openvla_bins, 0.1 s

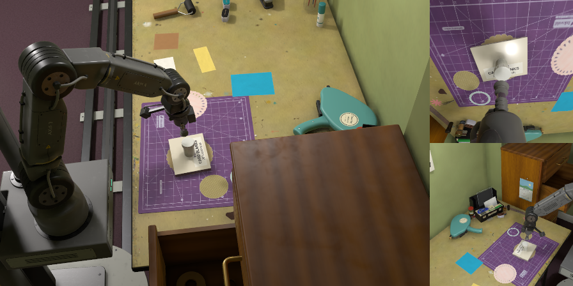R -88 -27 1567, 11 60 79, -25 -75 61, 40. Base. Camera 1301, -5 -63 -77

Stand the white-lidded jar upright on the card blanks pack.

126 125 122 135 137 120 255 128 128 128
